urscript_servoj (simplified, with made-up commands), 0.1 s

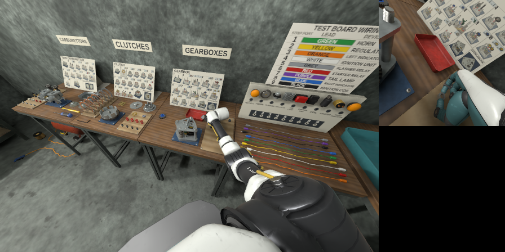R joints 29 26 60 18 -54 8, 563 -490 16, 0 0 -100, 94 -33 0, 5, tips 18 32 106, 18 60 109, 7 45 62, -10 43 56, -22 42 51. Torso joints 434. Base. Head -29 46. Camera 64 -44 688, 61 -33 -72, -48 -88 0
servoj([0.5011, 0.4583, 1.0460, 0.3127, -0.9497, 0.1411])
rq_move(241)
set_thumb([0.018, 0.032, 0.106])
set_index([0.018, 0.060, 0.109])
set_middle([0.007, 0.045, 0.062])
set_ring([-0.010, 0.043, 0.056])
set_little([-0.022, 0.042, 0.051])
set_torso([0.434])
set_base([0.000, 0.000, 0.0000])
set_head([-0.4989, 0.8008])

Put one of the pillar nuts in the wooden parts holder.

servoj([0.5082, 0.4462, 1.0046, 0.3003, -0.9123, 0.1315])
rq_move(255)
set_thumb([0.019, 0.041, 0.102])
set_index([0.020, 0.049, 0.103])
set_middle([0.007, 0.044, 0.063])
set_little([-0.021, 0.041, 0.051])
set_base([0.000, 0.000, 0.0003])
